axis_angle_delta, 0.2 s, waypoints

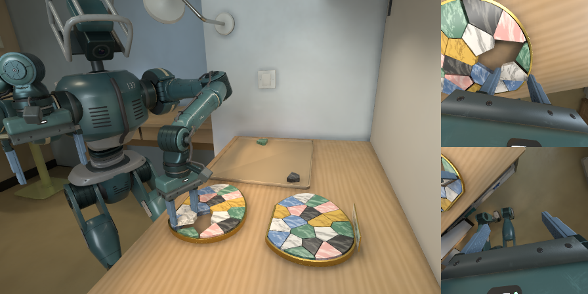R 340 -257 229, 0 0 -100, 0 -100 0, 110. L 479 -32 49, 0 0 -100, -2 -100 0, 57. Base. Camera 980 -355 444, -68 64 -35, 70 71 -7

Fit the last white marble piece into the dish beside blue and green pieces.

right position: 0.0 0.0 0.0
left position: -0.1 -0.1 -1.6; rotation: 0.05 0.69 -0.72 0.7; gripper: 5.4
base: 0.0 0.1 0.1
